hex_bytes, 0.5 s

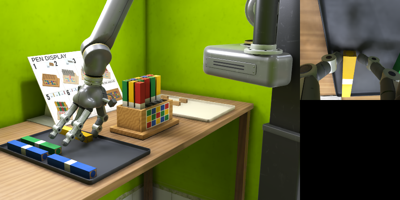R -209 399 1148, -14 99 5, -62 -5 -78, 31, tips 0 -28 176, 30 122 159, 0 26 178, -30 125 157. Base. Camera 433, 0 24 97, 100 0 0

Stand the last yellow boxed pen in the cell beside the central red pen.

7FC802807800800800D4D8008107FF8008008008007E3801800800800800800800
